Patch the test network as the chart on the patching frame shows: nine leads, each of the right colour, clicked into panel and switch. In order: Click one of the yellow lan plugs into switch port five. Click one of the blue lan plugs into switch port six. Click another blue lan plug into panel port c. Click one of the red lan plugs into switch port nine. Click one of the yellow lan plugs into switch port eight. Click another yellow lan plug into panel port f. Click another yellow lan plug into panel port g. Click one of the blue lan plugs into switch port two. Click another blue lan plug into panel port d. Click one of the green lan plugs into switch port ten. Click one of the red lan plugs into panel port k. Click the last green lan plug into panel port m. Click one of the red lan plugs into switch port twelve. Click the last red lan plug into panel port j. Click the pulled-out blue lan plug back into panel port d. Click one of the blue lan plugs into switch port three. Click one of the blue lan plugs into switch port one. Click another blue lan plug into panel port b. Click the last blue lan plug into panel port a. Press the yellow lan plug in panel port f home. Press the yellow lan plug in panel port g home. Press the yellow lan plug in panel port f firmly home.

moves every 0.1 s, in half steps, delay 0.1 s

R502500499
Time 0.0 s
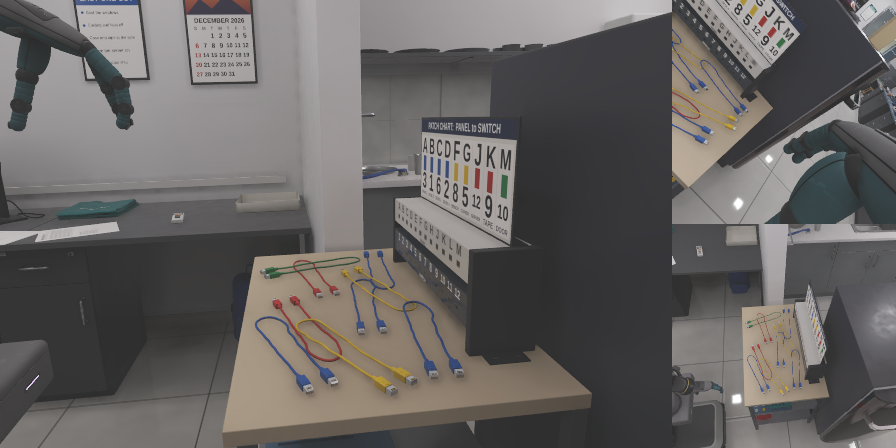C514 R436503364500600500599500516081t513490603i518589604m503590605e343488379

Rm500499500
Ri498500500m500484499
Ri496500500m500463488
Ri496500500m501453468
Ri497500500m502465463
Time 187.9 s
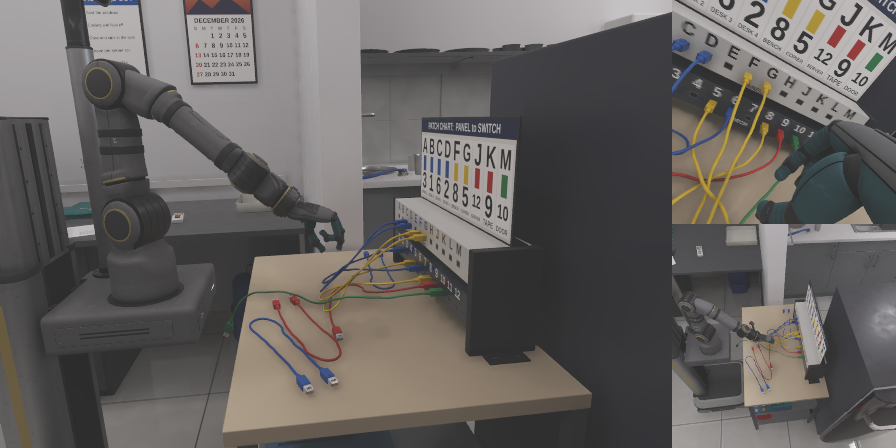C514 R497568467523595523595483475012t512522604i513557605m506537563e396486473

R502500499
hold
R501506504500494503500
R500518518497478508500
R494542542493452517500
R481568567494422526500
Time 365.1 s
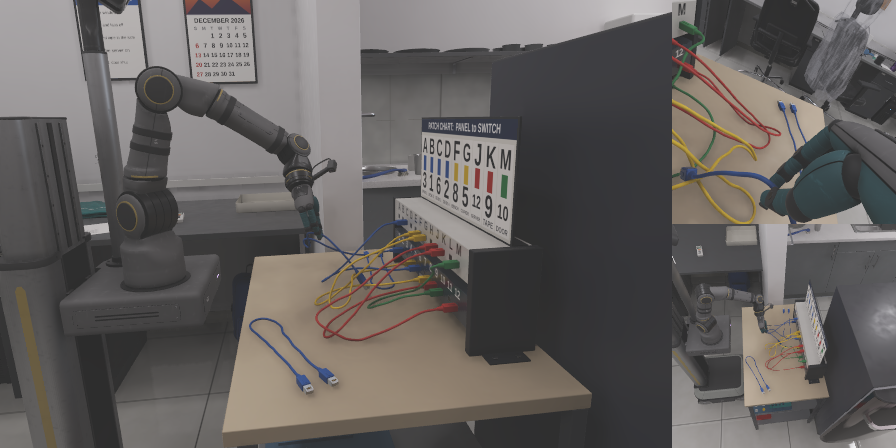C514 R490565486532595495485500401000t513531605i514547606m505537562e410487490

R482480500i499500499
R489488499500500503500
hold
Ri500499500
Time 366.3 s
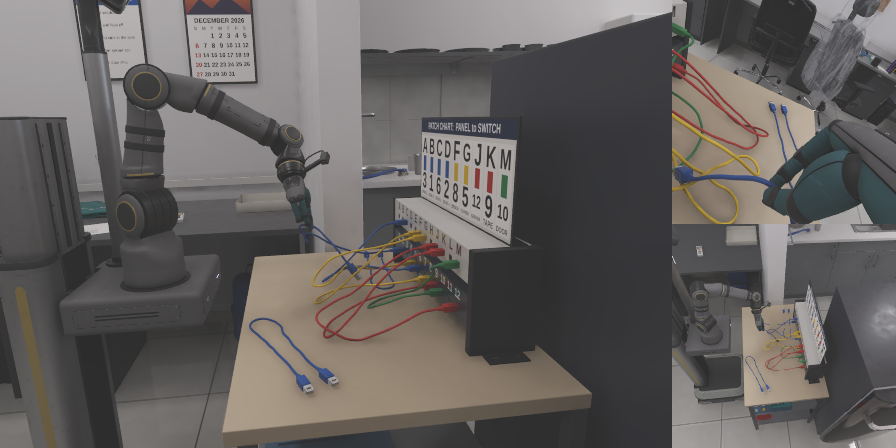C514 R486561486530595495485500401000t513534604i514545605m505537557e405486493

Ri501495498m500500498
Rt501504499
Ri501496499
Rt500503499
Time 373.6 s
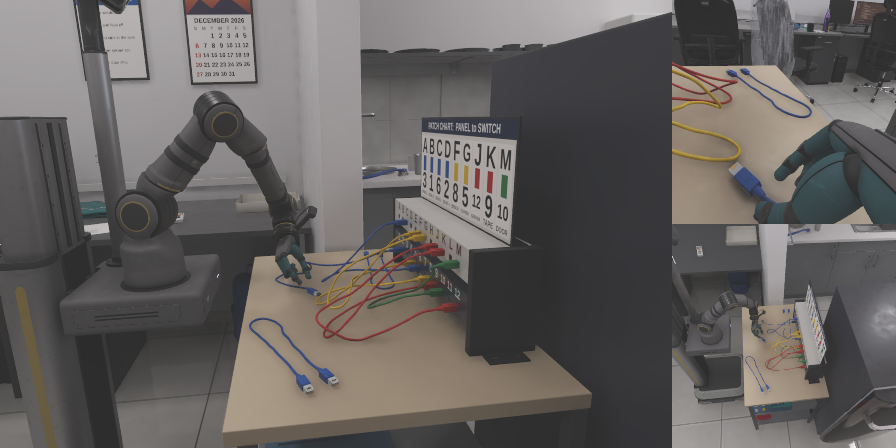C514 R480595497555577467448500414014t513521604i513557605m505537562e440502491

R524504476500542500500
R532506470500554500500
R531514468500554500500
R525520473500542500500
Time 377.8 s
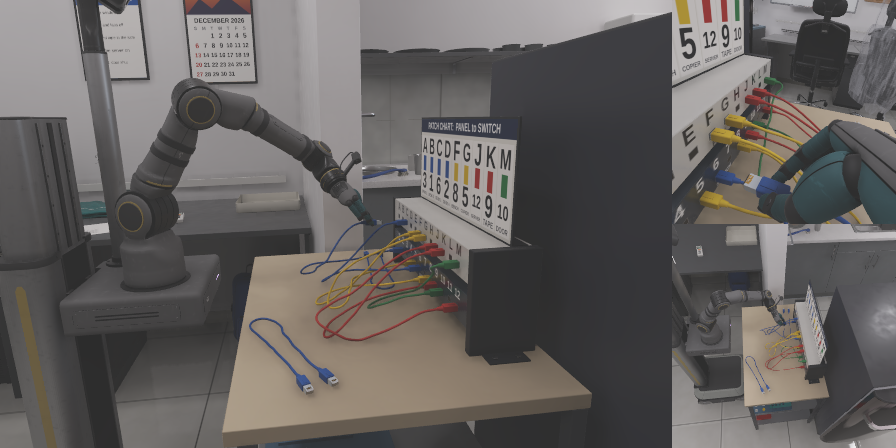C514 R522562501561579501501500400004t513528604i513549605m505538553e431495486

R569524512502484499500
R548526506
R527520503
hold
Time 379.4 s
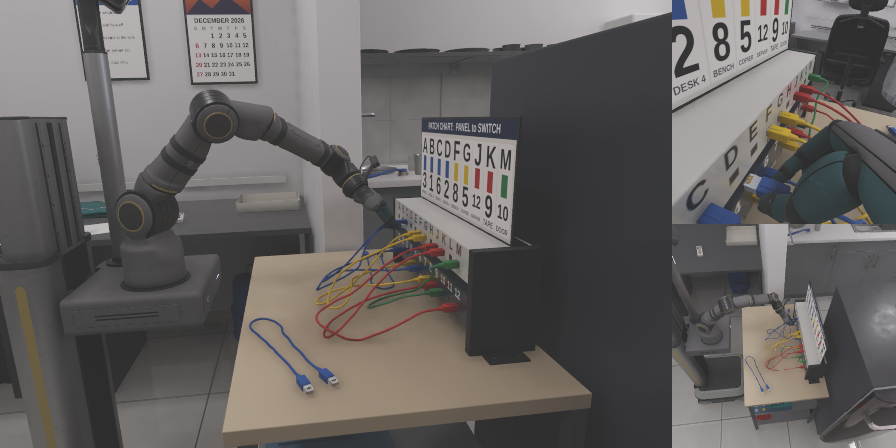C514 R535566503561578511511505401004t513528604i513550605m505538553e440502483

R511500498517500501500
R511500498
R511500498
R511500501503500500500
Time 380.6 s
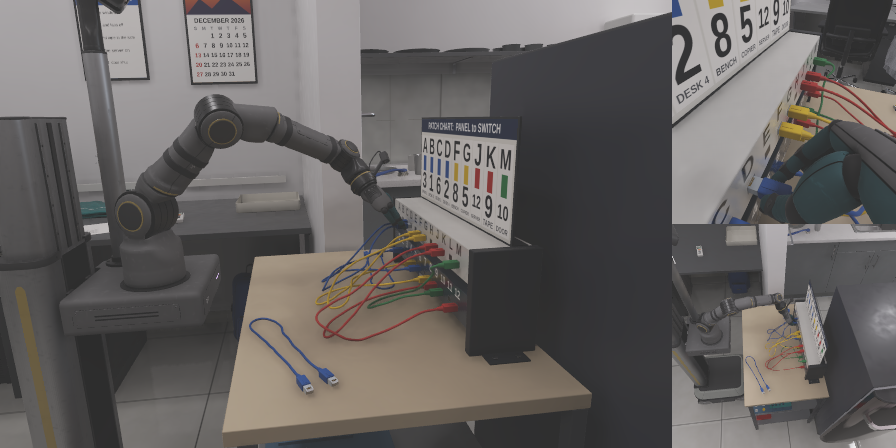C514 R539566504560578517506517402004t511528604i513550605m505538553e442505482

R511500504503504500500
R510502502
hold
hold
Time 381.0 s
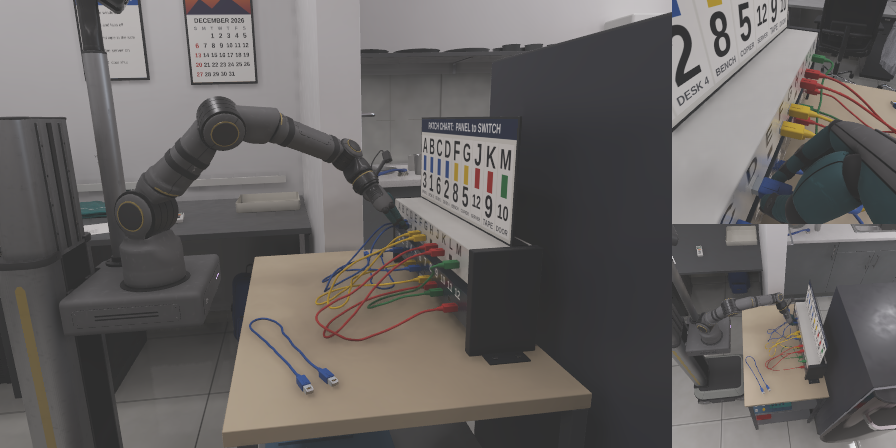C514 R539566504560578517504518402003t512528604i513550606m505538553e444506483

R502500499
hold
R503500500
hold
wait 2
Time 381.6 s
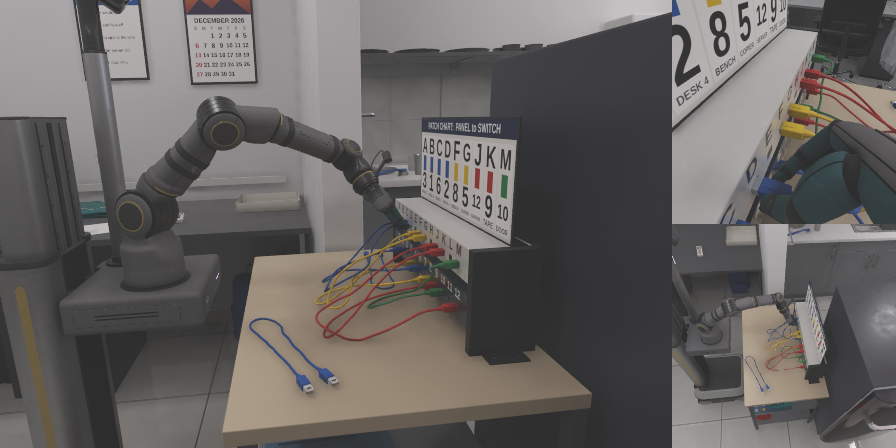C514 R539566504560578517504518402003t512528604i513550605m505538553e444506483

Rt505517494i504481492
R503500503503502500500t506528486i506471484m500500501
R503500503504504502500t508536479i509464476
R505500503507506502500t508536479
R508500503507506502500i509463475m500500499
R511500504507508502500
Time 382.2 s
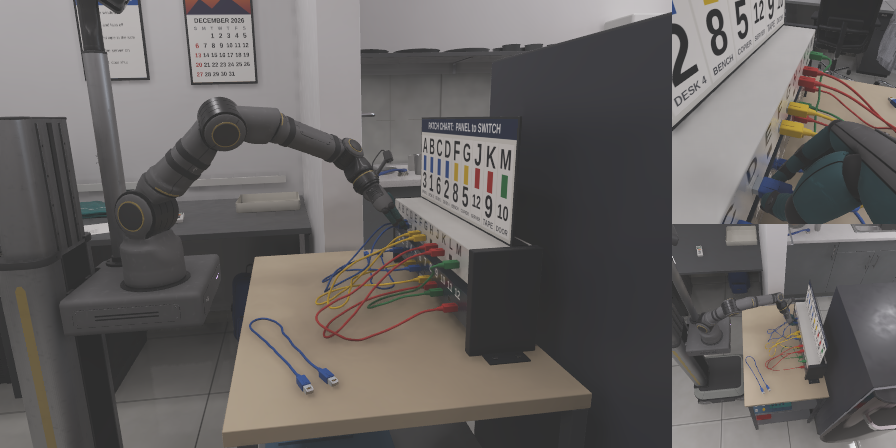C514 R539566504560578517502520402002t512529604i513550605m505538554e444506483

R512500505507508502500
R515500505507508502500
R517502507508508501500
R519502507508506501500
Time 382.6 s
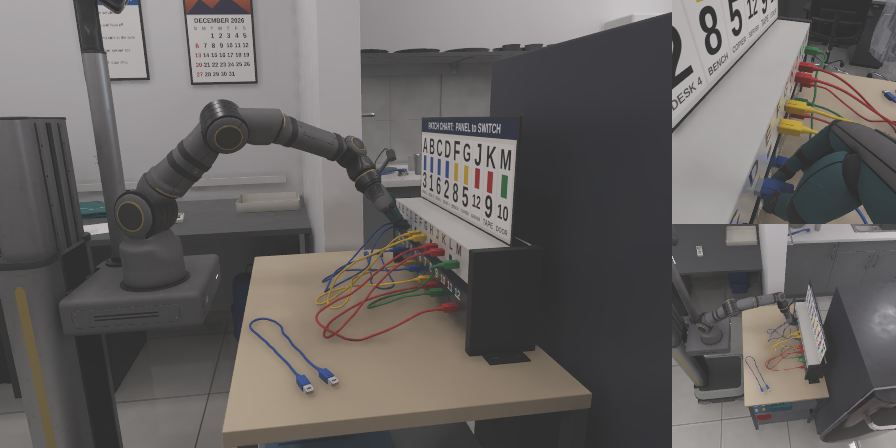C514 R540566504560578517497523403002t510530603i513550605m505538553e445507483

R521502509508506501500
R522502510507506502500
R522502510506508500500t510534480
R521504509506506500500
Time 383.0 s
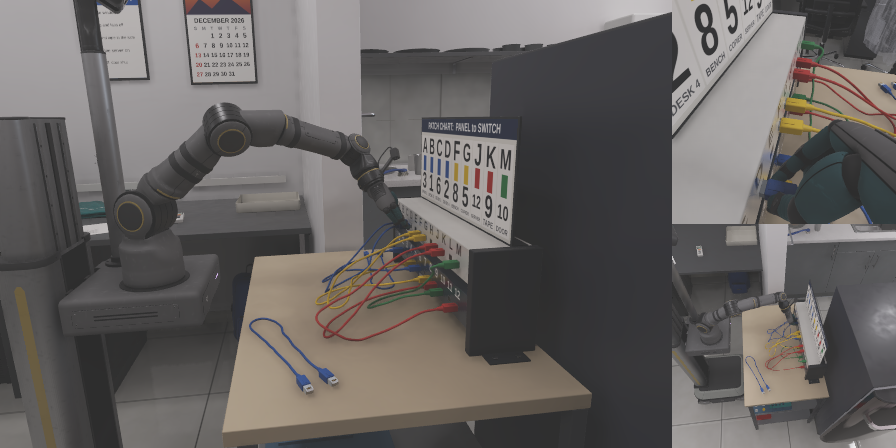C514 R541566504560578517492527404000t506531602i513550606m505538553e447509484

hold
R511504509
R509504508502498499500
hold
hold
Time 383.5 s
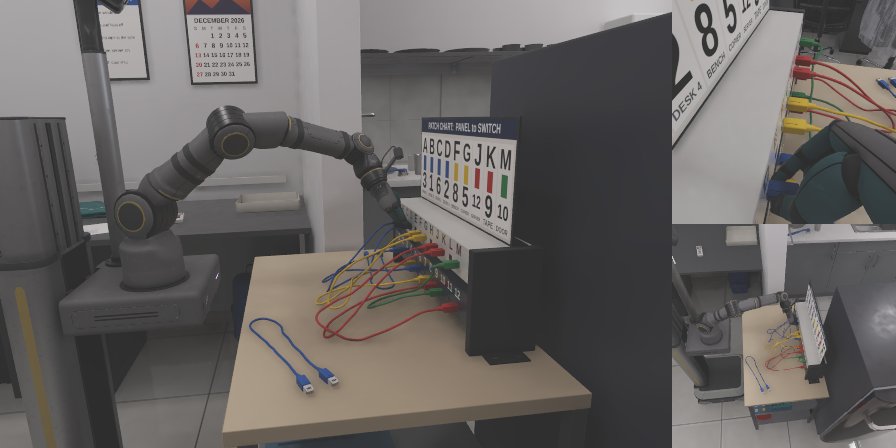C514 R542566504560578517490528405000t505532602i513550606m505538553e448510484

R504504507t511527487i507468482
R501504507t504511496i502487495
Rt500499500i500501500
R501502507t500499500i500501500
R485490497t500498500i500500499
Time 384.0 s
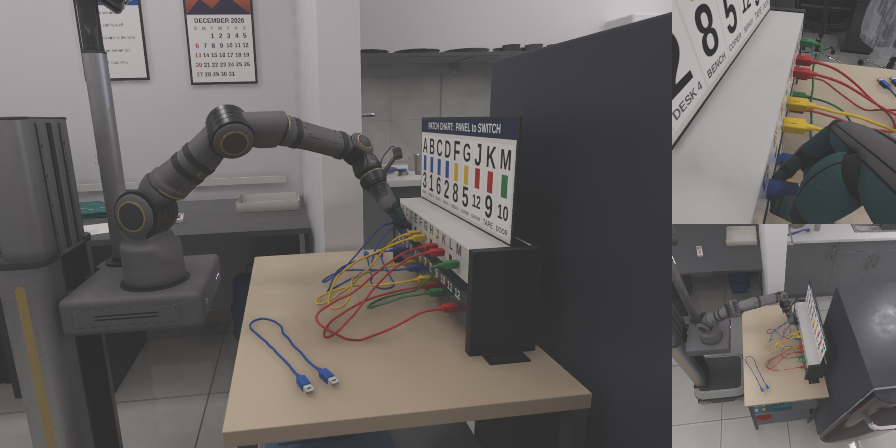C514 R542566505561578517490528405001t505532602i513553606m505538553e448510484

R462476483500500500500t500497500i500500499
R429462451494508500500t501494500i500502499m500500501
R403460415489516499500t504493502i500504500m500499504
R393474379483524502500t506494502i500503500m500499503
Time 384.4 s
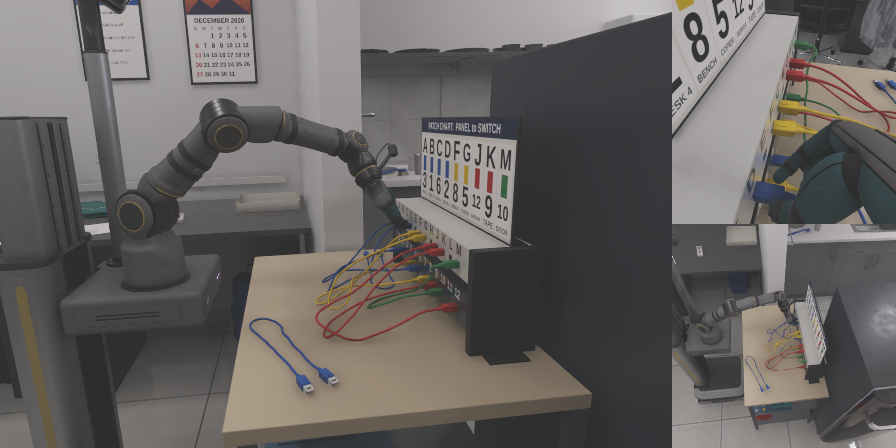C514 R536562501561578515489527404007t505527602i513555605m505538553e440502481

R393490357479532503500t506496502m500499506
R397502343477536504500m500499506
R401510339474540504500m500500505
R409522336477544504500m500500502
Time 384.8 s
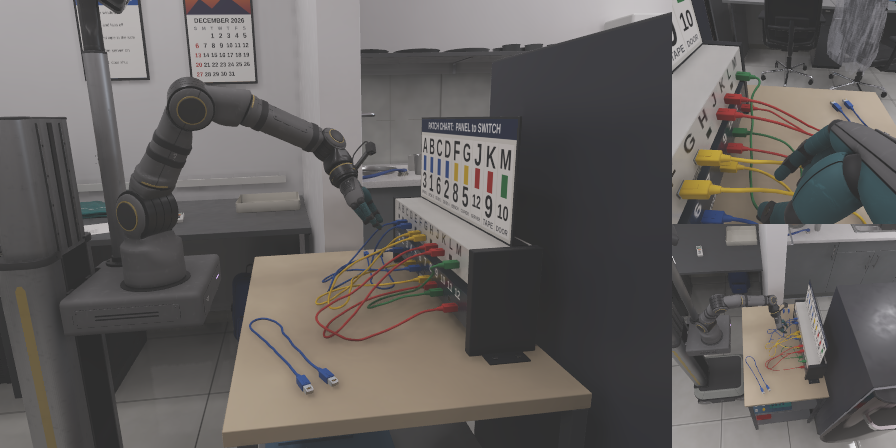C514 R521560483562578500477519405013t511522604i513558605m506536559e428495479

R416534335480546504500t501500500m500500502
R425548333484550503500
R432560335489552502500
R436568334491556502500
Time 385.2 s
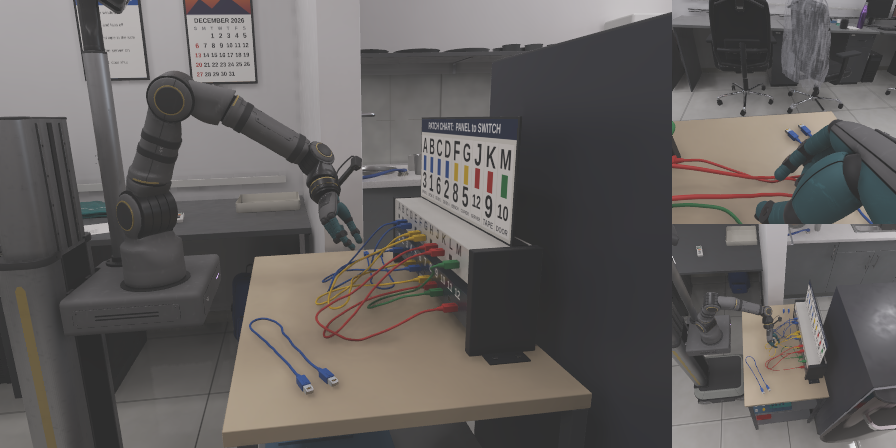C514 R508565456558578477455508411013t512522604i513558605m506536562e422492478

R441572337491556502500e539536438
R444576340491554502500e543546431
R449582352491548502500
R461590378493538501500
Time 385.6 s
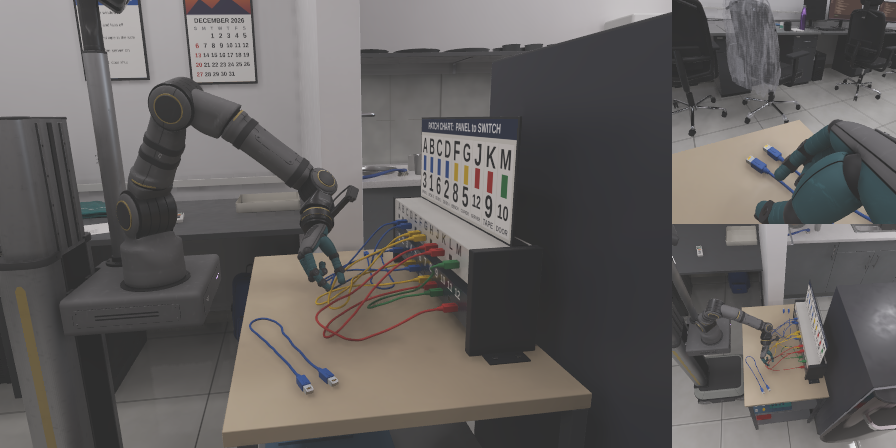C514 R498576430547577458430503428013t512522604i513558605m506536562e427497470

R473592410496526501500
R487582445
R495564470
R500542487
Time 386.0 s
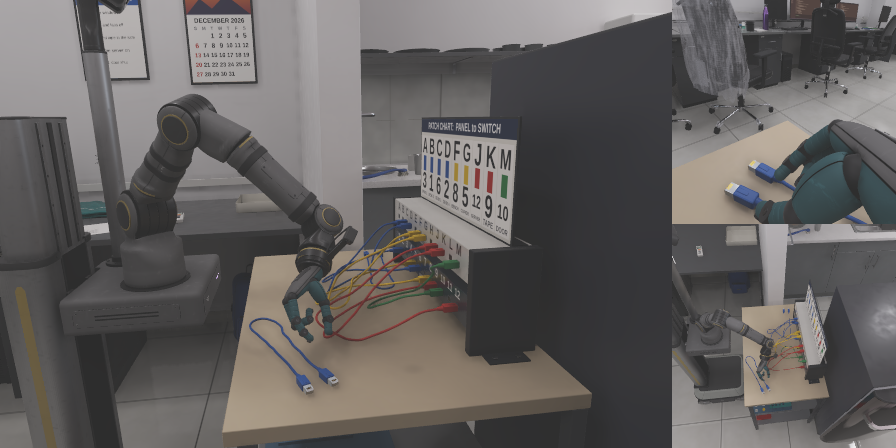C514 R492590413538576448419501442013t512522604i513558605m506536562e434505461

hold
hold
hold
hold
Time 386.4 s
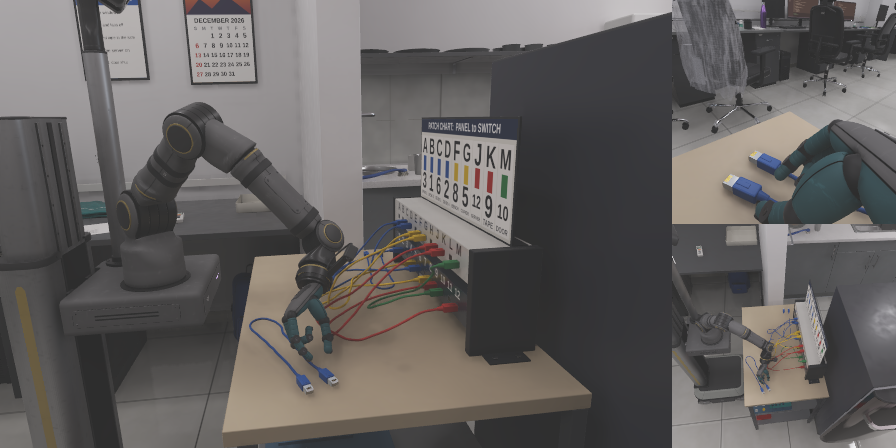C514 R492595411538576447418501442013t512522604i513558605m506536562e437508460

R503500492498502501500
R507502483
R513508473498504501500
R515512466
R514518467500504500500
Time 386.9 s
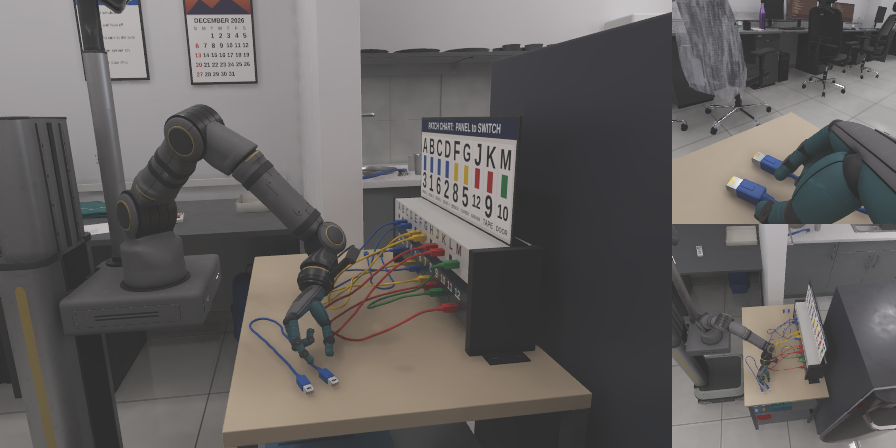C514 R493595409537576447418500443013t512522604i513558605m506536562e437510459

R512522474
R507522483499502498500
R506518492
R502512496
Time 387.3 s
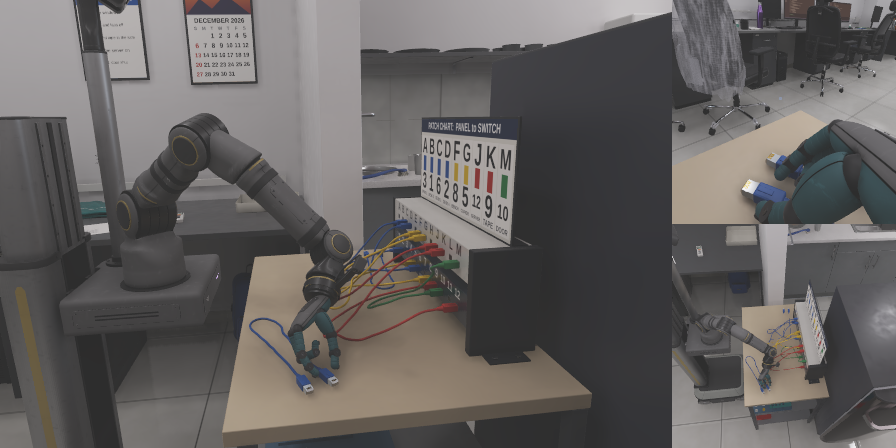C514 R495598405536576446417500444013t512522604i513558605m506536562e440514457

R502506499
hold
hold
hold
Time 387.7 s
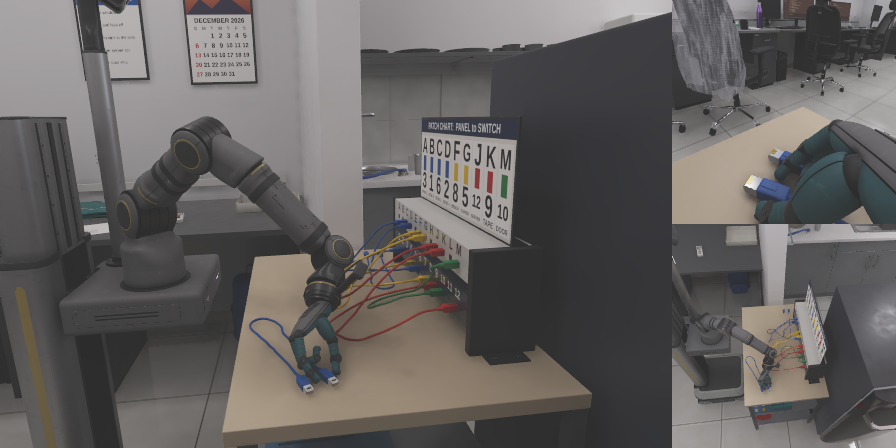C514 R495600404537575445417500445013t512522604i513558605m506536562e441515456

R500500500t501505500i500496500
R500502500t500505500
R500502500500498500500i500496500
Rt500504500i500495500
Rt499504500
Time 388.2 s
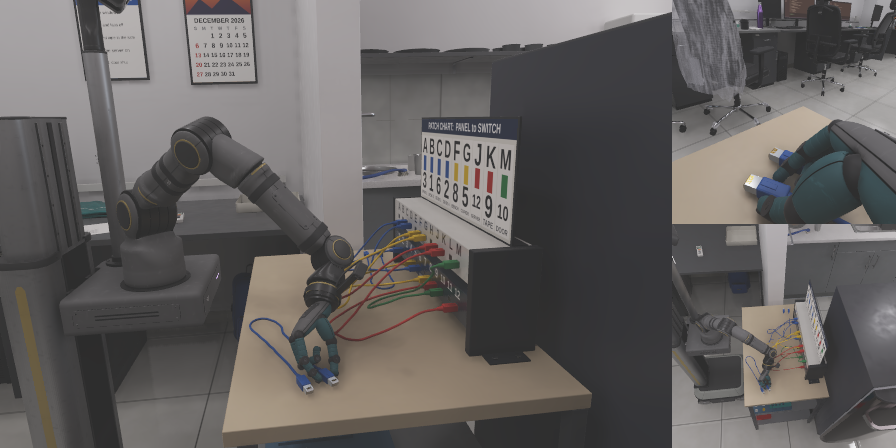C514 R495600404537575446417500444007t513526605i513554605m506536562e441515456

Rt499505500i500495500
Rt499502499i500498499
Rt500506498i501494498m500500498
Rt501510496i502490496m500500497
Rt500510497i501491497
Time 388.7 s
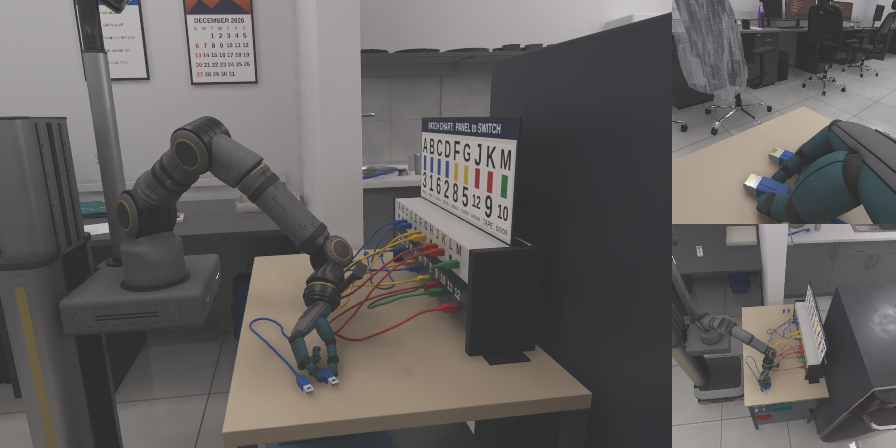C514 R495600404537575446417500444004t514527605i513551605m506536562e440515456

R500498500t500505499i501496499m500500497
R498482501i501495499m500500497
R500460506t500506498
R499428517500498500500t500507498i501493498m500500497
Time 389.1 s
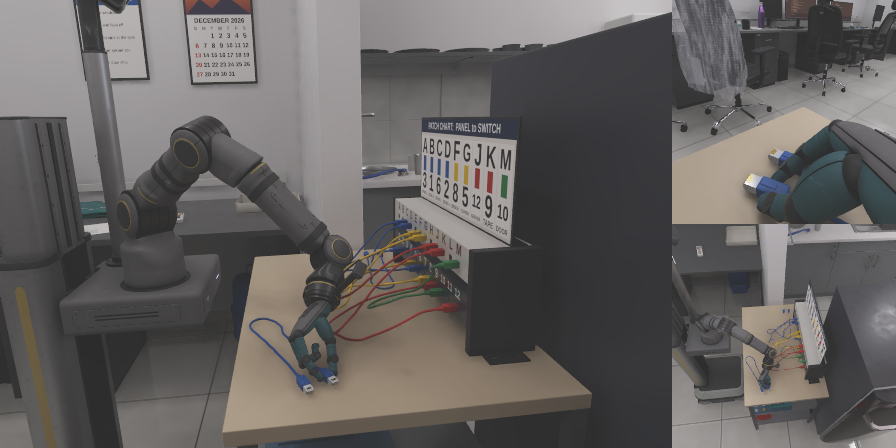C514 R495599404537575446417500444004t513528605i513551605m506536558e440515457

R496402535501494502500
R493390559501490502500
R490392583501486502500m500501498
R488402600501482502500t500508498i501492498
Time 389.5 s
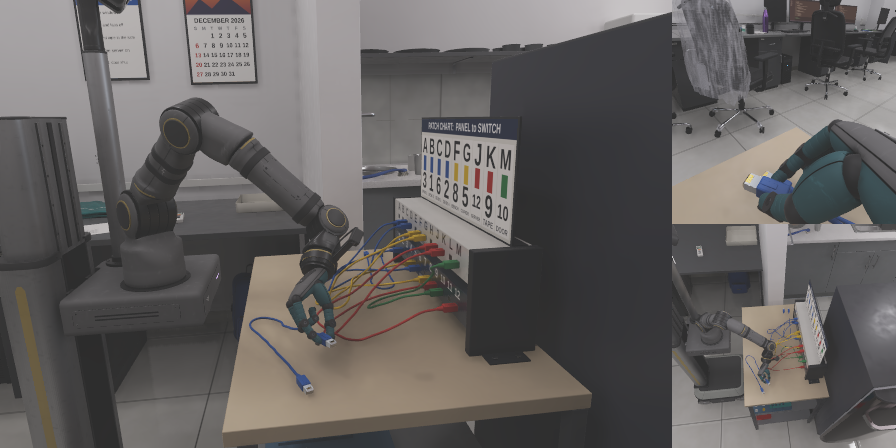C514 R494585410539576447419500441003t513528604i513551605m506536555e435506461

R487412611501480502500t500510497i501490497
R487418617501478502500t501511496i502489496m500501499
R485422621500478503500t501513496i502487495
R482430623501476504500t501514496i502486495m500500499
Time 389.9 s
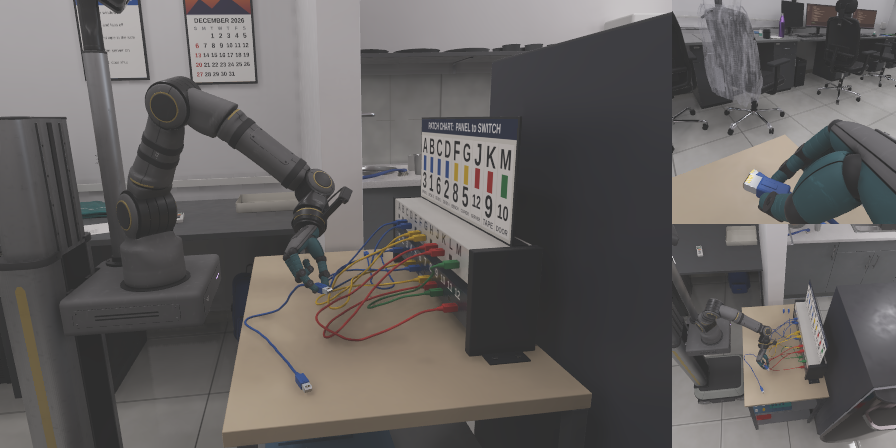C514 R492571428544576452426500432003t513528604i514550605m506538554e426495471

R479440629503474503500t502515495
R474460633503472503500
R470480637503472503500
R466498638503470503500
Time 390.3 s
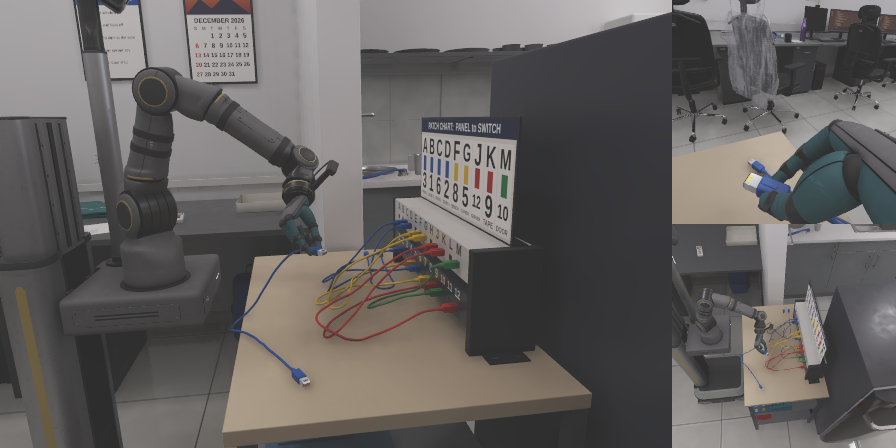C514 R489562448550577459437500423003t513529604i513550605m506538553e415489482

R463512638503470503500
R461520636503468503500
R460524635503468503500
R460524635503468503500
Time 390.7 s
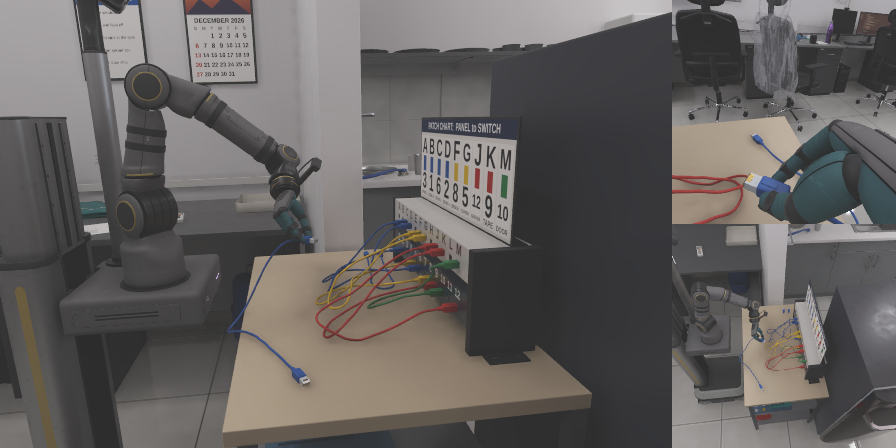C514 R484563470555578469450500413003t513529604i513551605m506538553e407486491

R463524635503466503500
R471526635503466503500
R484528635503462503500
R507534634501458502500e572510483
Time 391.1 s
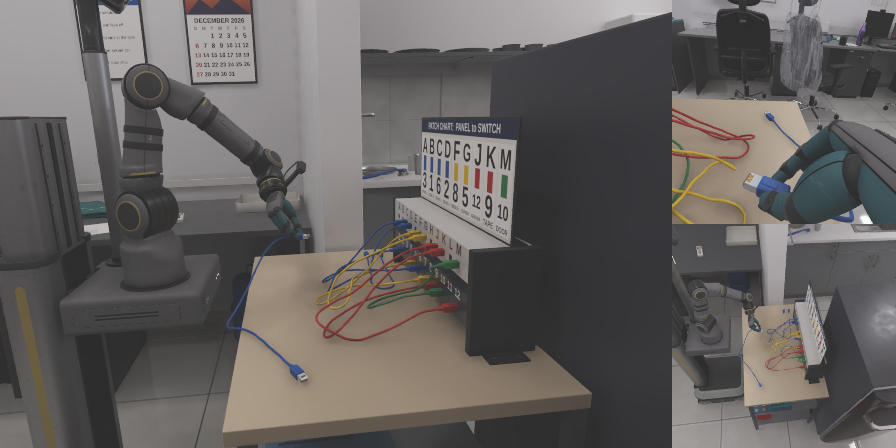C514 R478567492559578479467500406003t513529604i513551605m506538553e403486495

R533536627501454502500
R562536615502454499500
R586534600502456499500
R605532579502462499500
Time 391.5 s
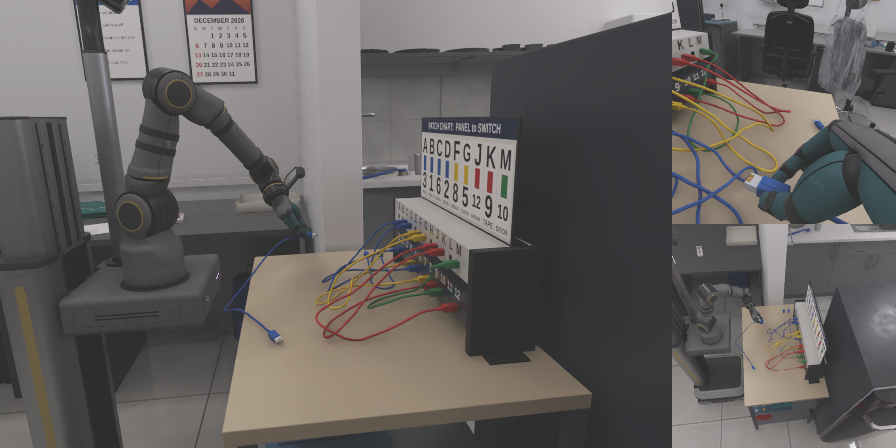C514 R483572512561579494490500400003t513529604i513551605m506538553e416488492

R615528557502466499500
R612522533502474499500
R601514516502482499500
R580508507502488499500
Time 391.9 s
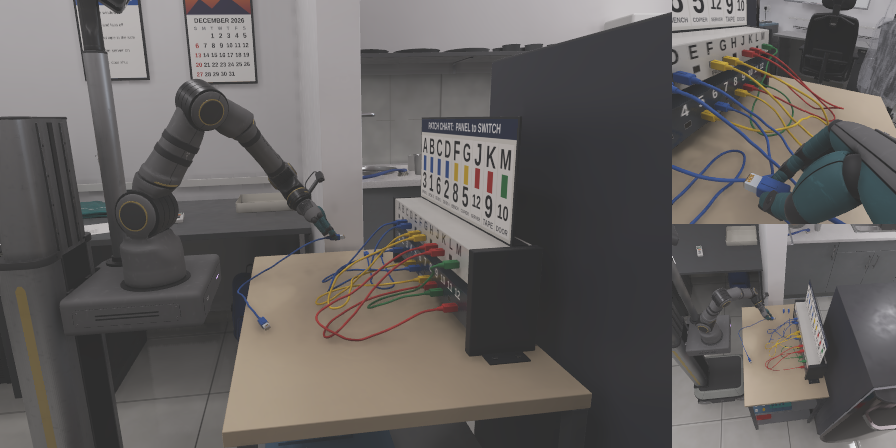C514 R500577521561579505507500400003t513529604i513551605m506538553e432496491

R559506502500492497500
R537502497i503485494
R519502497t501512496i502487495
Rt500507498i501492497
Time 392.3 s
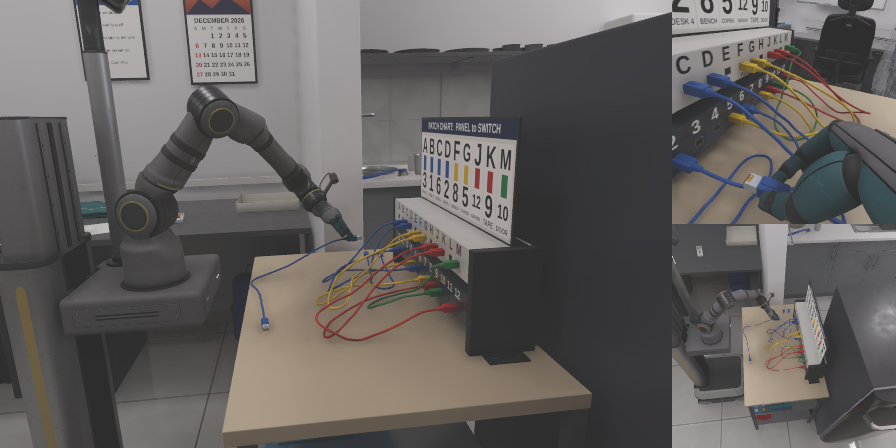C514 R509578522562578507512500401003t513529604i513550605m506538553e438500491

Rt501506498i501493498
hold
Rm500500501
hold
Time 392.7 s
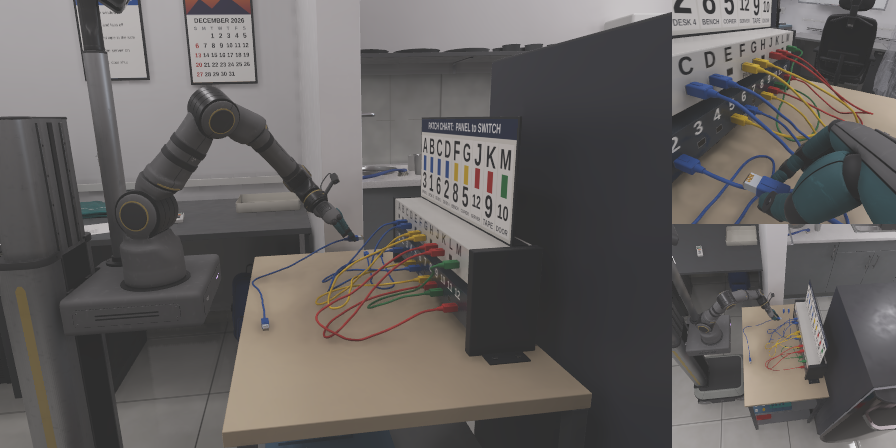C514 R510578522562578508512500401004t513528604i513551605m506538553e438500490

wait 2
R511502498
R526506496
R544512493
R559516492
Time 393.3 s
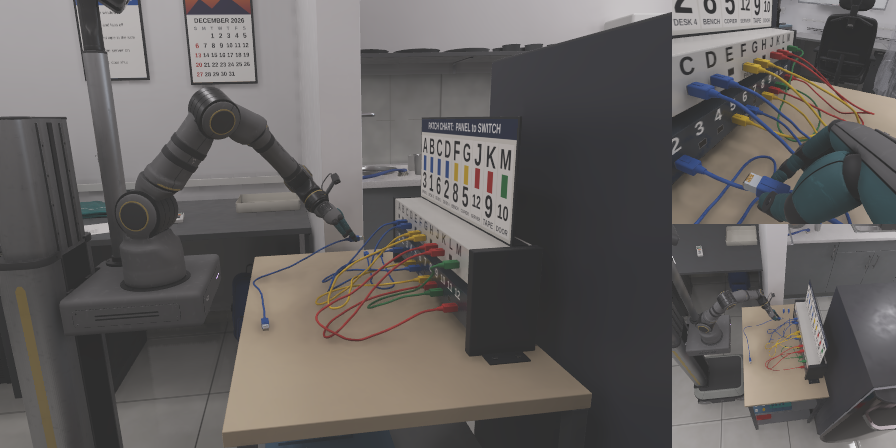C514 R511578522562578508512500401004t513528604i513551605m506538554e439501491

R569520488
R572522483
R568524475e536538490
R562524468t501508498i501491497
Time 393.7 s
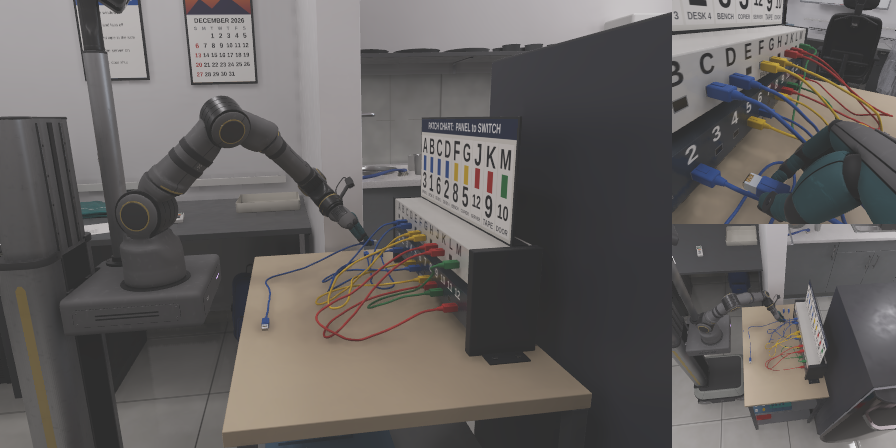C514 R521581520562578507512500401004t514528604i513551605m506538554e444506491

R554522464t501509497i501490496
R542520463t500508498i501491498m500500499
R534516468t500507498i501493498
R523512475
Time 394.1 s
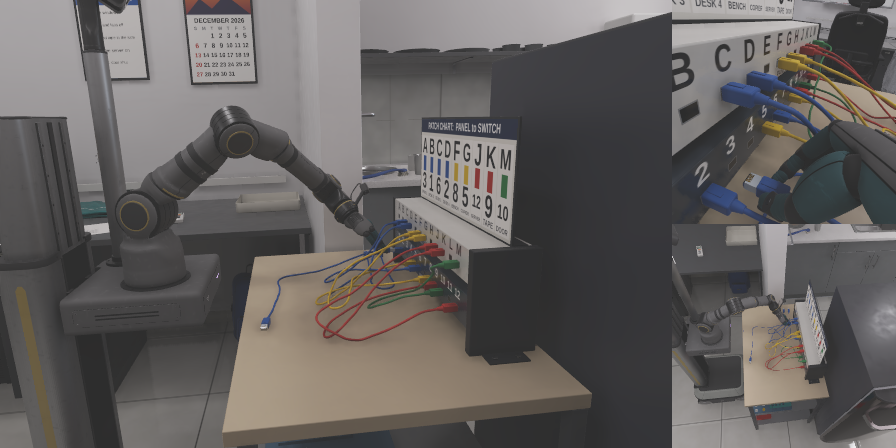C514 R530585516562578507512500401004t513528604i513550605m506538554e449511489

Rm500500501
R506504492
hold
hold
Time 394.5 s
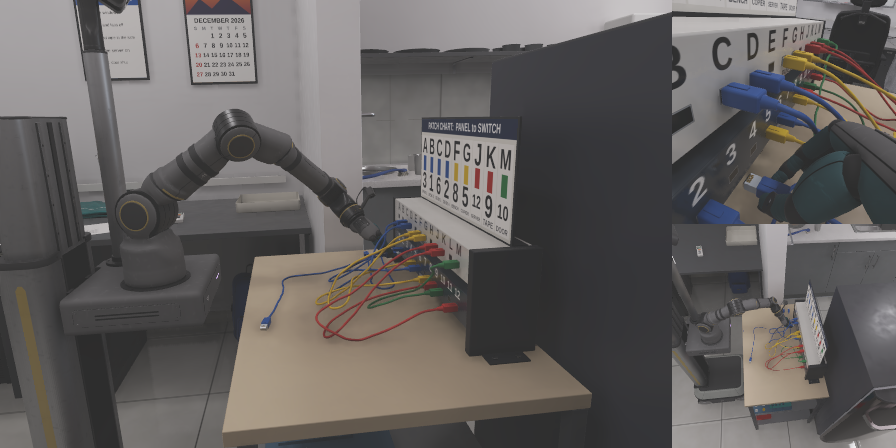C514 R533586513562578507512500401004t513528604i513551605m506538554e450512488

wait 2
R504500499500500503500
R507498499497500505500
R513498500494500505500
R513498500494500505500
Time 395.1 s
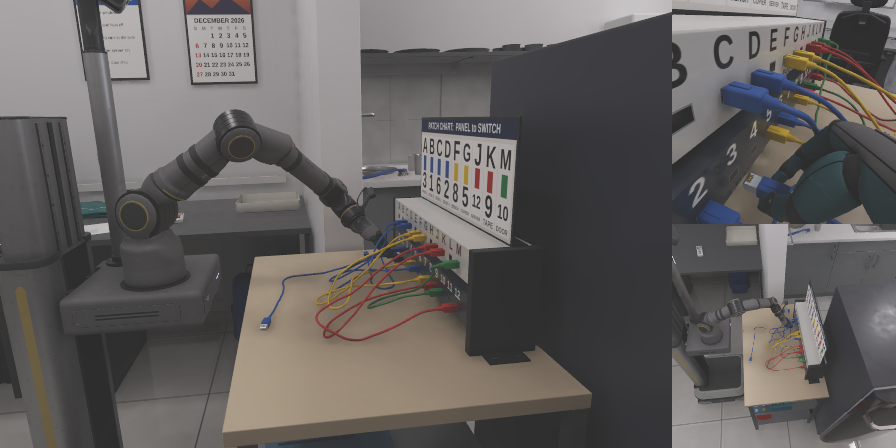C514 R533586512561579507512499401004t513528604i513551605m506538554e450513488

R514498501
R513498500
R513500500t500509497i501491497
R511500501t501510497i502490497m500500499
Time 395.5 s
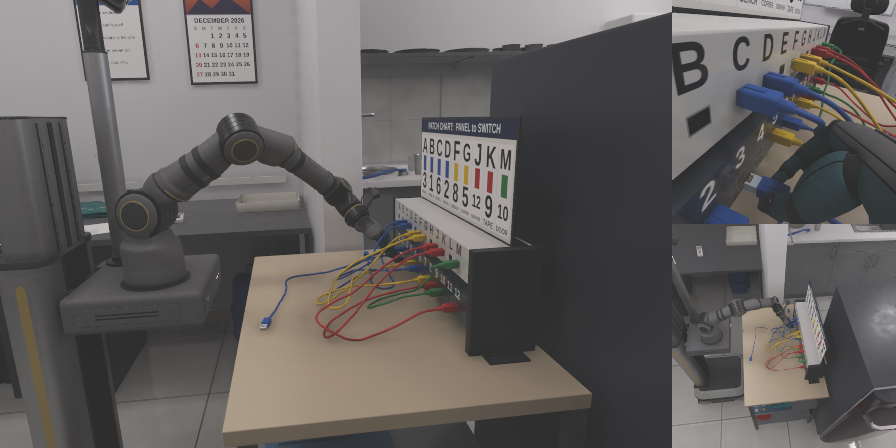C514 R535586512559580505512497401004t513528604i513551605m506538554e451514489

R510500502501502502500t501512496i502488496
R510498502503506500500t500507498i501493498
R508500503506508500500t500508498i501492498
R508500503506508500500t501509497i502491497
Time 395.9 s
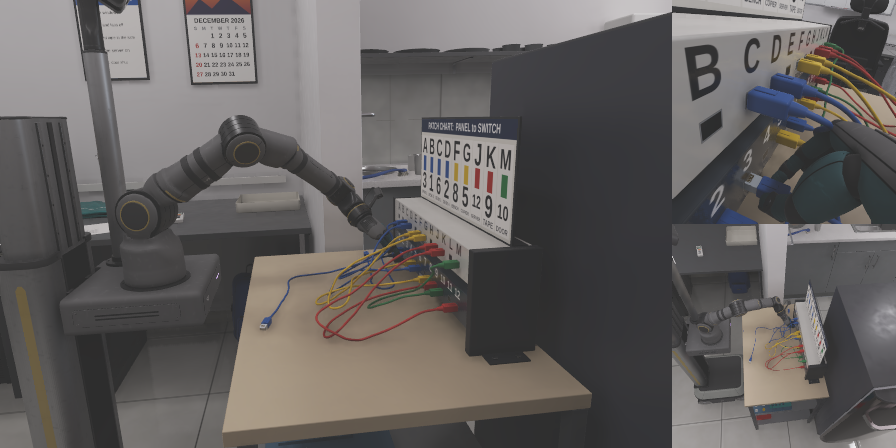C514 R537587513559580504511498401003t513528604i513550605m506538553e452515490

R510500502506508500500t501511497i502489496
R510500502506506500500t502512496i502487495
R511500501506506500500t502514496i502486495
R511500501t503515495i503485494
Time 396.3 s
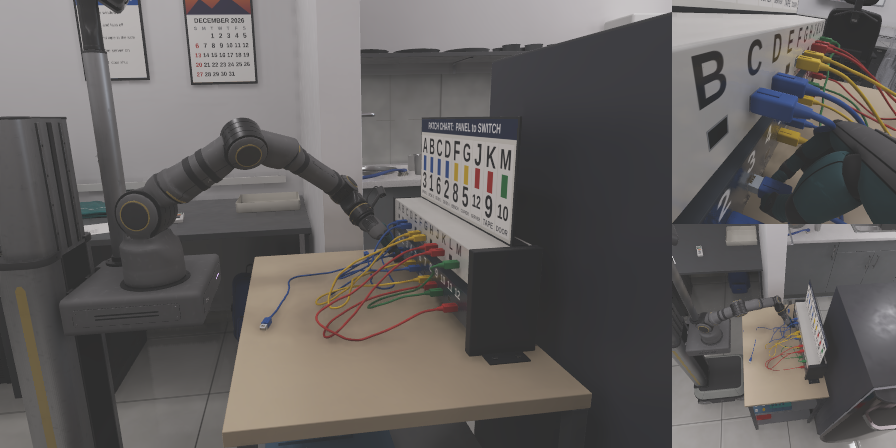C514 R537587513560580504506501400003t512529604i513551605m506538553e453517490

hold
R499500498498498501500
hold
hold
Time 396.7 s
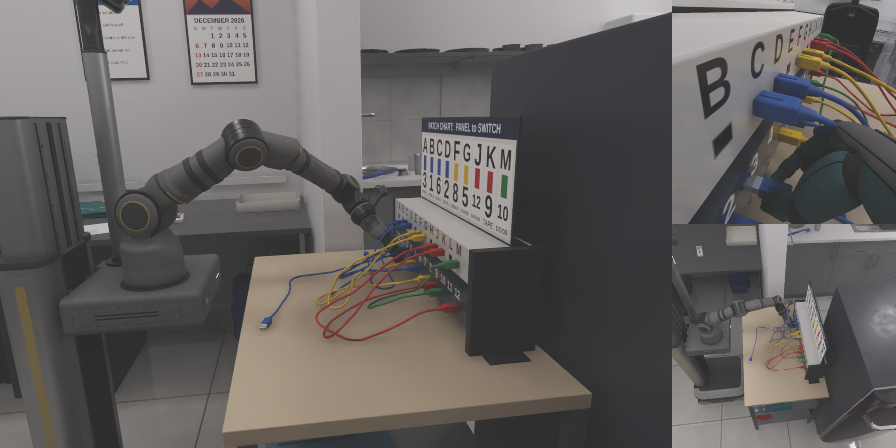C514 R538586513560580505504503400002t512529604i514551605m506538553e453517490

hold
R500500500500500500500
hold
R500500500501502502500t503524490i503476489m500500501
R501498502504506502500t505535480i506465478
R503498500504508502500t505534481i506466479m499500500
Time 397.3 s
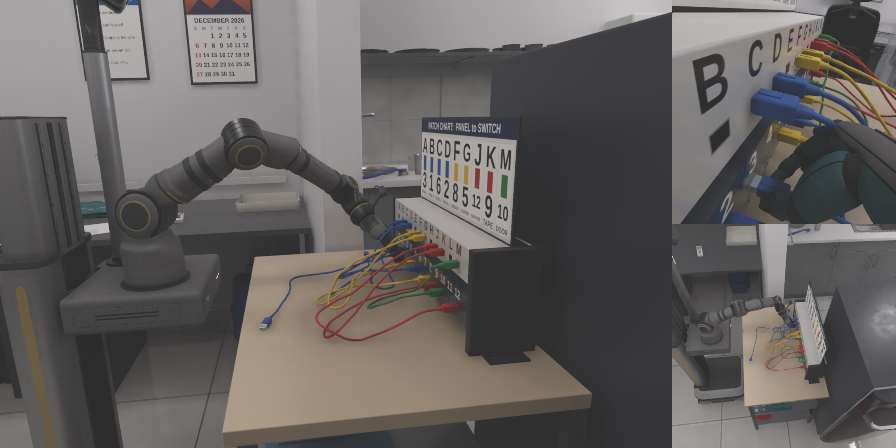C514 R538587513560580505505502400002t513529604i514550605m506538553e453517490

R506500500506508500500t504527487i505472486m500500499
R507500502506508500500t504525488i505474487
R510500502506506500500t505529485i506470484
R513500502507506502500t506533482i507467480
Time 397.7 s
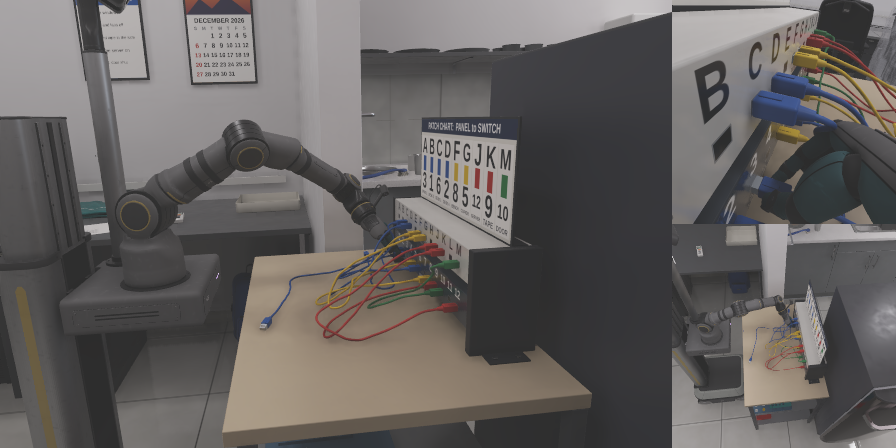C514 R538586513560580504500505400002t511530604i513550605m506538553e454518491

R514500504507506502500t507535479i508464477
R517502504507506502500t508537478i508463476
R518502506506506500500t509536478
R517502507506506500500
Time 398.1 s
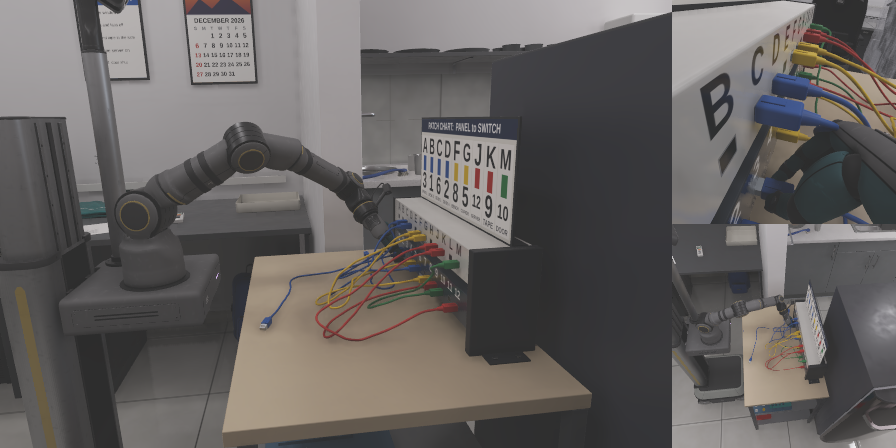C514 R539586513559580505497508400000t508531603i513551605m506538553e454519491

R519502507506506500500
R521502509506506500500
R521504509506506500500t511534480i508461475
R521504509504504502500
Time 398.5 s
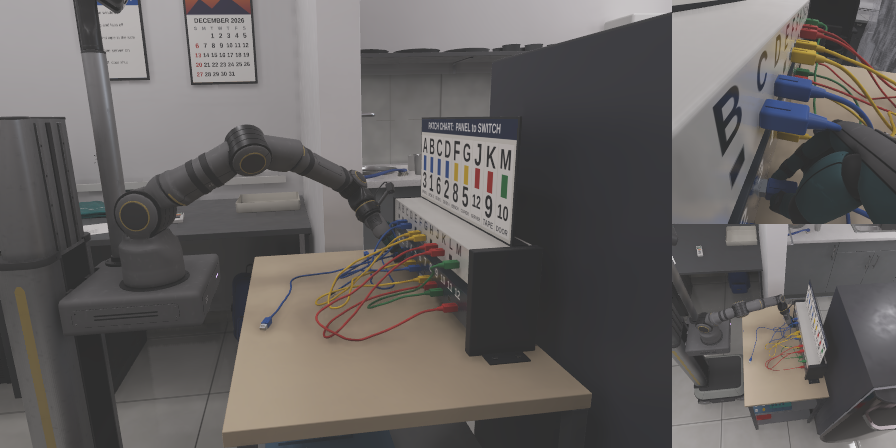C514 R540586514560580504492511401000t505534602i513552606m506538553e455521492

hold
hold
hold
hold
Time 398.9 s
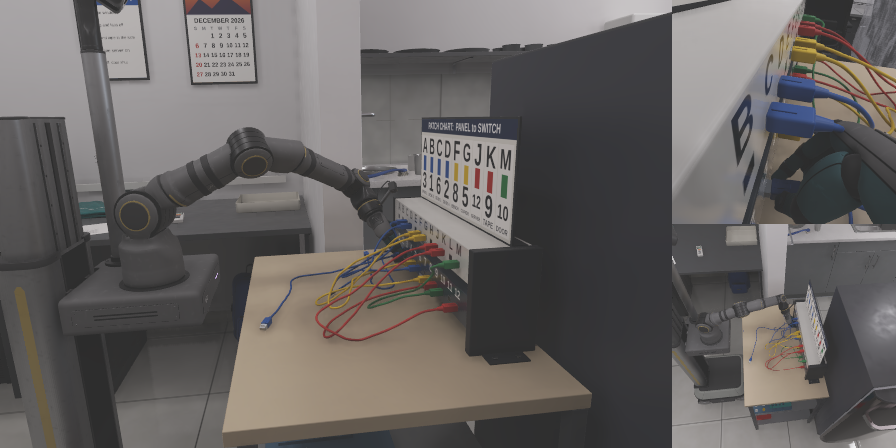C514 R541586514560580504489513401000t502536601i513553606m506538553e456522493

R504504505t514530483i508461475
R495504504t513522490i506468483m500500502
R493504504t511503500i502487495m499499506
R493504504498496501500t508489503i499502499
R489504502494488502500t509488502i499504499m500500507
